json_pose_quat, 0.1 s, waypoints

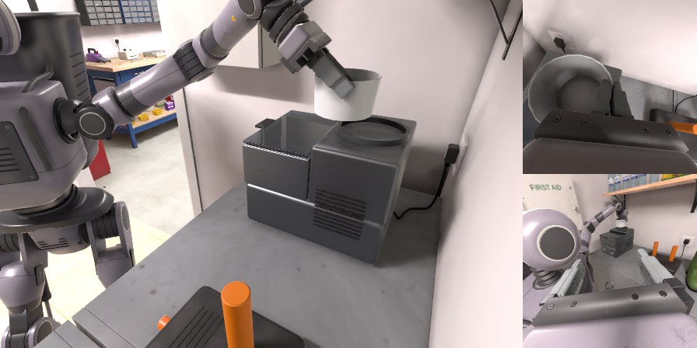R 287 -89 439, -8 99 -7, 99 8 8, 94. L 384 761 360, 42 61 -67, 81 -59 -3, 9. Camera 839 519 479, -85 17 -50, 21 98 -2
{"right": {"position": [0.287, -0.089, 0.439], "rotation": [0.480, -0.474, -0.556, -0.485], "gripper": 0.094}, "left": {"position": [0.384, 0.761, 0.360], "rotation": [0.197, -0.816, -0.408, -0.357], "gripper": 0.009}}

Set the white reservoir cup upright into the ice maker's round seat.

{"left": {"position": [0.391, 0.817, 0.353], "rotation": [0.207, -0.814, -0.405, -0.362], "gripper": 0.006}}
